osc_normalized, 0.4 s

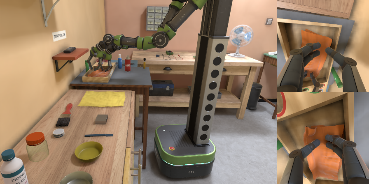R 688 -143 872, 17 -5 -98, -94 29 -17, 13, tips 0 -15 145, 12 14 146, -12 14 146. L 753 23 928, 24 -3 -97, 96 -12 24, 12, tips 0 15 145, 12 -14 146, -12 -14 146. Base. Camera 596 1343 1280, -12 -92 -38, -99 12 2

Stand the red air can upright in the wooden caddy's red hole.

[0.001, 0.006, 0.069, 0.000, 0.000, 0.000, 0.43, 0.000, -0.086, -0.001, 0.000, 0.084, -0.001, 0.000, 0.085, -0.001, 0.000, 0.000, 0.000, 0.000, 0.000, 0.000, 0.80, 0.000, 0.000, 0.000, 0.000, 0.000, 0.000, 0.000, 0.000, 0.000, 0.000, 0.000, 0.000]
